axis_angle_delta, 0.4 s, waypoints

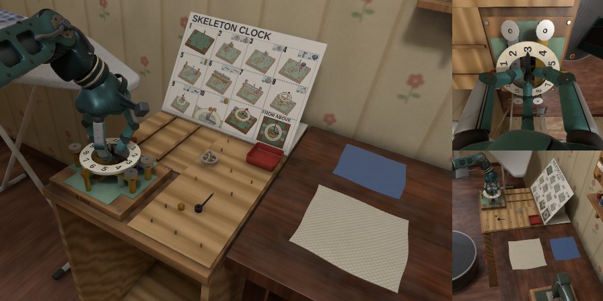R 376 203 848, 0 0 -100, -99 14 0, 25, tips 0 -21 153, 18 11 153, -18 10 152. Base. Camera 169 -356 1263, 56 59 -58, 76 -64 9

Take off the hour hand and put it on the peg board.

position: 0.0 0.0 0.0; rotation: -0.10 0.04 0.99 0.5; gripper: 0.0; thumb: 0.0 0.9 -0.1; index: -0.8 -0.4 -0.1; middle: 0.7 -0.5 0.0
base: 0.0 0.0 0.0
